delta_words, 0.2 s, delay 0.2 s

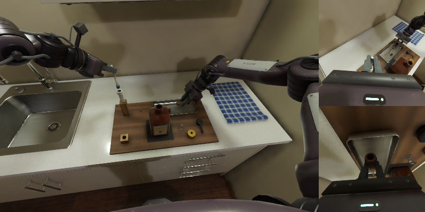R 128 554 492, -51 86 -6, 11 0 -99, 19. L -184 304 445, 47 66 59, 78 0 -62, 7. Base. Camera 611, 0 77 64, 100 0 0

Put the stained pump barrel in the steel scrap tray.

R right 1 down 24 tipaway 0 open 13 L right 1 up 1 near 1 tipaway 0 close 7 B500500500
